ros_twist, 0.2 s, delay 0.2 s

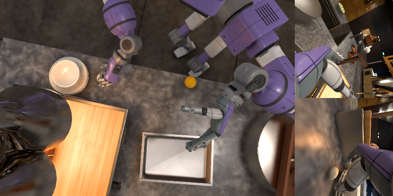R 620 -21 50, 57 -44 -69, 60 80 0, 40, tips 15 9 125, 15 84 126, 6 44 74, -10 40 66. L 482 349 435, 93 -36 1, -33 -86 39, 96, tips 15 12 123, 21 -106 124, 4 -106 125, -13 -107 122. Camera 580 304 1157, -7 -12 -99, -84 54 -1

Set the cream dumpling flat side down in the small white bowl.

right_twist: {linear: {x: 0.015, y: -0.010, z: -0.048}, angular: {x: 0.00, y: 0.00, z: 0.00}}
right_gripper: {position: 0.030}
right_thumb: {thumb_x: 0.000, thumb_y: 0.000, thumb_z: 0.000}
right_index: {index_x: 0.000, index_y: 0.006, index_z: 0.000}
right_middle: {middle_x: 0.000, middle_y: 0.000, middle_z: 0.000}
right_ring: {ring_x: 0.000, ring_y: 0.000, ring_z: 0.000}
left_twist: {linear: {x: 0.000, y: 0.000, z: 0.000}, angular: {x: 0.00, y: 0.00, z: 0.00}}
left_gripper: {position: 0.096}
left_thumb: {thumb_x: 0.000, thumb_y: 0.000, thumb_z: 0.000}
left_index: {index_x: 0.000, index_y: 0.000, index_z: 0.000}
left_middle: {middle_x: 0.000, middle_y: 0.000, middle_z: 0.000}
left_ring: {ring_x: 0.000, ring_y: 0.000, ring_z: 0.000}
